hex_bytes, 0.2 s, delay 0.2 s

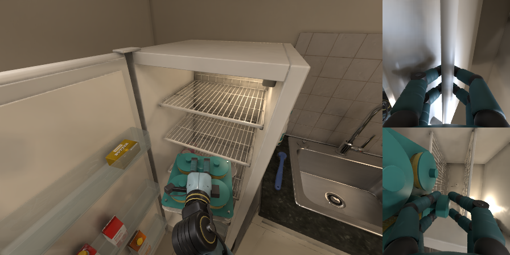R 34 378 332, 12 20 97, -2 -98 20, 11, tips 19 -16 131, 19 11 130, -19 10 129, -19 -19 132. L -486 482 130, 80 0 60, -60 1 80, 0, tips 19 6 130, 19 -3 131, -19 -2 130, -19 7 129. Base. Head 0 34. Camera 1112, 0 57 82, 100 0 0

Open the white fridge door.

7FF8017FB800800800FFD8008008008008008008008008008008008007FF7F07FE8087F9809FFA80182581F8007C983C8007D283880082D8338307F880D800800
